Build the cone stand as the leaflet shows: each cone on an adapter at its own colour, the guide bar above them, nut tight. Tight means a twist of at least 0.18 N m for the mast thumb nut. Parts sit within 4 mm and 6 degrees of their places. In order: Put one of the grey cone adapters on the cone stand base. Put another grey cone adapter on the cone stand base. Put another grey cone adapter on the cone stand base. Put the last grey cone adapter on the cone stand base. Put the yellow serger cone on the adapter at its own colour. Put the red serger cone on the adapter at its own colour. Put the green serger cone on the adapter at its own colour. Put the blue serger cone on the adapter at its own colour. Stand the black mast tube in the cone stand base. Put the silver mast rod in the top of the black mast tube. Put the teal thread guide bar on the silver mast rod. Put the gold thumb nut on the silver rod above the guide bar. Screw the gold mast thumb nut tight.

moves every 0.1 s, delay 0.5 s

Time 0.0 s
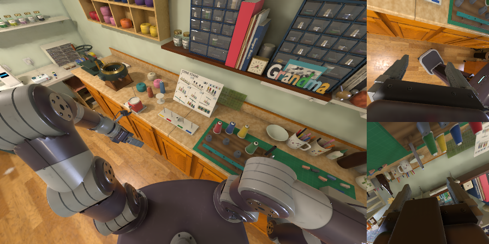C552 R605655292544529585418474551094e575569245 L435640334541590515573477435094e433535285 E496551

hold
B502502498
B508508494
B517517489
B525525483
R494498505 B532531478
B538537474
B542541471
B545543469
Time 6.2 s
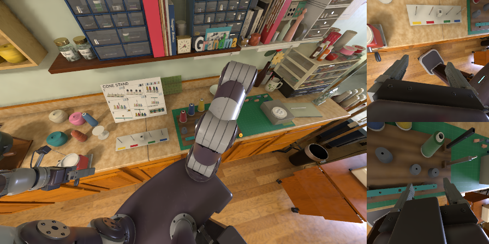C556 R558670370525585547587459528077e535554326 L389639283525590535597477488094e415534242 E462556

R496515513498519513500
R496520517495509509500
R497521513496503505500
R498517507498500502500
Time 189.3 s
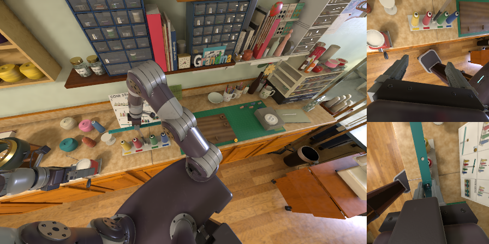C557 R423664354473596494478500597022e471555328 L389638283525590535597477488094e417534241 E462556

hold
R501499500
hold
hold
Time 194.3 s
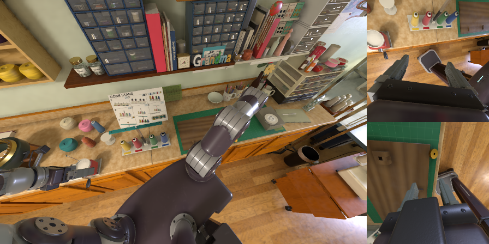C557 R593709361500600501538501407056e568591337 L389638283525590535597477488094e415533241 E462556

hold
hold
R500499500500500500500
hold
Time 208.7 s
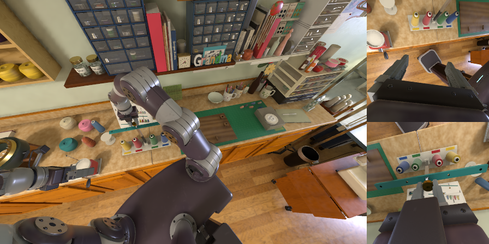C557 R422656355500600500403500477027e467557322 L389638283526590535597477488094e416533241 E462556

R503504498500517500500
R502503497500516500500
R501503497500517500500
R501502498500517500500
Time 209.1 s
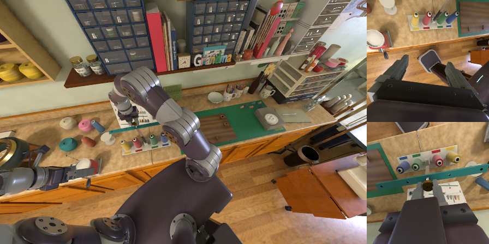C557 R422656355500600500402500482027e467557322 L389638283526590535597477488094e416533241 E462556

R501502498500517500500
R501502498500516500500
R501503499500516500500
R501504499500517500500
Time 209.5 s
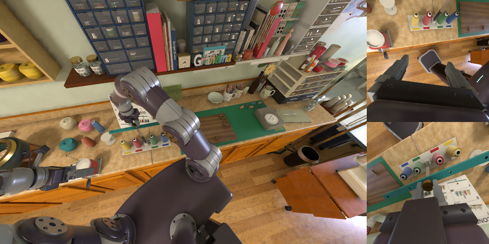C557 R423658354500600500400500504027e467557322 L389638283525590535597477488094e416533241 E462556

R502505500500517500500
R502506500500516499500
R502506500499510499500
R501500500
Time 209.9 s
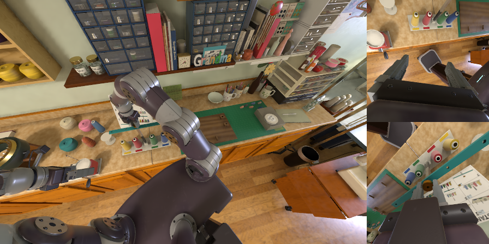C556 R422658354499600500405499530027e467557322 L389638283525590535597477488094e416533241 E462556

hold
hold
hold
hold
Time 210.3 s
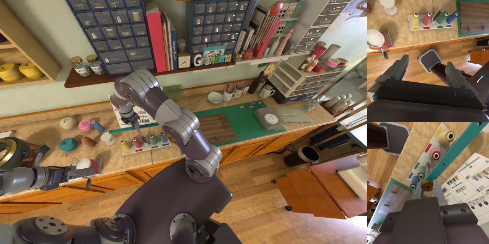C556 R422660354500600500415500552027e466558323 L389638283526590535597477488094e416533241 E462556

R501501500
R501503500500504500500
R502503500500523500500
R502503499500543500500
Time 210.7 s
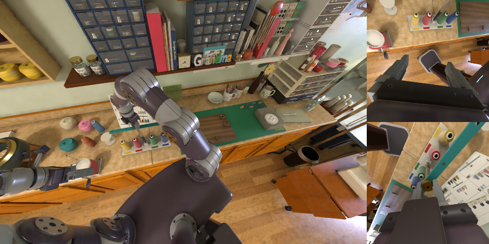C556 R423660354500600500415500553027e466558323 L389637283525590535597477488094e416533241 E462556

R502503500500552500500
R502503500500554500500
R502503500499554500500
R502503500500554500500
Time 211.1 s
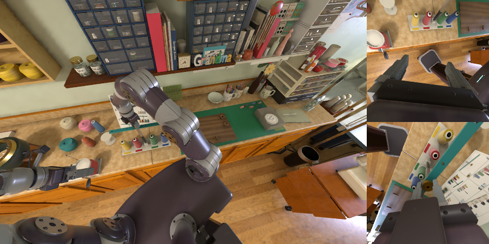C556 R422660354499600500424500565027e466558323 L389638283525590535597477488094e416533241 E462556

R502503500500554499500
R502503500500555500500
R503503500500554500500
R503503500500554500500
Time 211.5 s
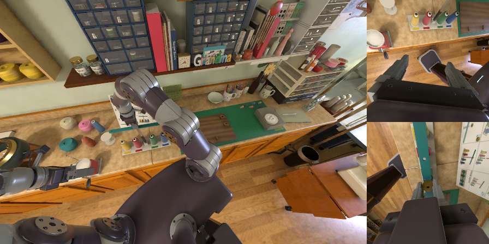C556 R422660355499600500495500600027e466559323 L389638283526590535597477488094e416533242 E462556

R503503500500554499500
R503502500500554499500
R503502500500554500500
R503502499500555500500
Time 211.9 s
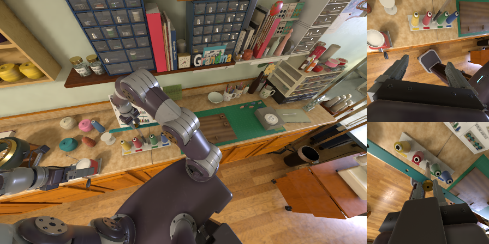C556 R422660355499600500570501572027e466559323 L389638283526590535597477488094e416533242 E462556

R503502499500554499500
R503502499500554499500
R503502499500554499500
R503502499500554499500
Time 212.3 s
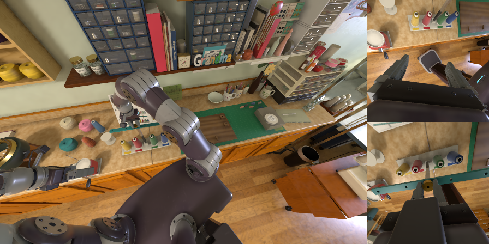C556 R422660355499600500600501498027e466559323 L389638283526590535597477488094e416533242 E462556

R503502499500554499500
R503502498500554499500
R503502498500554499500
R503502499500551500500e498499501
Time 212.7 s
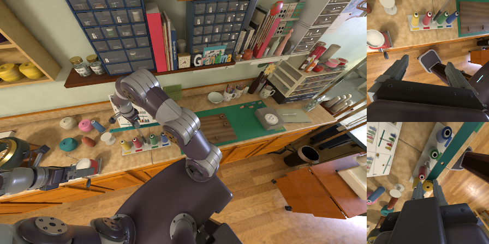C556 R423660355499600500566500425027e467559323 L389638283526590535597477488094e416533241 E462556

R503502499500532500500
hold
R502502499
hold
